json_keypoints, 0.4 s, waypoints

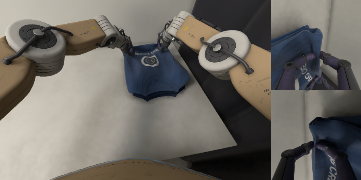R 732 -144 84, 68 10 -73, -72 -12 -69, 1, tips 0 -10 144, 0 7 143. L 695 22 82, 69 -27 -68, 72 12 68, 2, tips 0 12 145, 0 -7 142. Base. Head 0 54. Camera 103 0 485, 58 0 -82, 0 -100 0
{"right": {"points": [650.6, -156.6, 171.8, 739.4, -142.9, 91.6, 724.5, -145.3, 77.4], "thumb": [0.0, -9.9, 144.3], "index": [0.0, 7.5, 143.0]}, "left": {"points": [612.4, 54.9, 162.9, 702.6, 23.7, 89.4, 686.6, 21.0, 74.2], "thumb": [0.0, 12.1, 145.1], "index": [0.0, -6.7, 141.8]}, "base": [0.0, 0.0, 0.000], "head": [-0.001, 0.948]}

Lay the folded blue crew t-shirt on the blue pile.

{"right": {"points": [650.8, -156.7, 171.7, 739.3, -143.1, 91.2, 725.0, -145.5, 77.5], "thumb": [0.0, 16.4, 128.3], "index": [0.0, -27.1, 119.0]}, "left": {"points": [611.3, 55.7, 163.1, 700.8, 24.4, 88.9, 686.4, 22.1, 75.2], "thumb": [0.0, -15.6, 128.5], "index": [0.0, 25.4, 120.3]}, "base": [0.2, -0.1, 0.000]}
